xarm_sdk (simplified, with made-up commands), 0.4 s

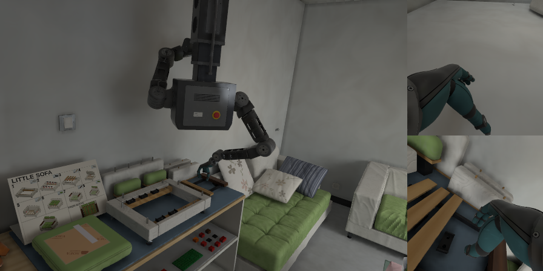R 250 -143 86, -1 0 -100, 84 54 -1, 55, tips 15 12 124, 23 82 125, 6 82 125, -10 40 66. L 529 -138 911, 67 51 -54, -71 65 -27, 96, tips 15 12 123, 21 -106 124, 4 -106 125, -13 -107 122. Base. Camera -1442 462 864, 92 -31 -25, -30 -95 9
right.set_servo_cartesian([250.1, -142.6, 86.3, -179.5, -0.4, 122.4])
right.set_gripper_position(488)
right.move_thumb(15.2, 11.8, 124.2)
right.move_index(23.4, 82.0, 125.1)
right.move_middle(6.4, 81.7, 125.2)
right.move_ring(-9.7, 40.1, 66.2)
left.set_servo_cartesian([529.5, -138.2, 911.5, -153.5, 52.7, -110.6])
left.set_gripper_position(850)
left.move_thumb(15.1, 12.0, 123.1)
left.move_index(21.1, -105.7, 124.2)
left.move_middle(4.0, -106.2, 125.3)
left.move_ring(-12.5, -106.9, 121.5)
base.move(0.0, 0.0, 0.0)

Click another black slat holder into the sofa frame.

right.set_servo_cartesian([226.1, -131.4, 79.9, -179.5, -0.4, 126.7])
right.move_thumb(15.6, 11.3, 124.2)
right.move_index(23.4, 82.2, 125.1)
right.move_middle(6.5, 82.2, 125.0)
right.move_ring(-9.8, 40.0, 65.8)
left.set_servo_cartesian([529.4, -138.4, 911.6, -153.5, 52.7, -110.6])
base.move(0.2, -0.3, 0.0)
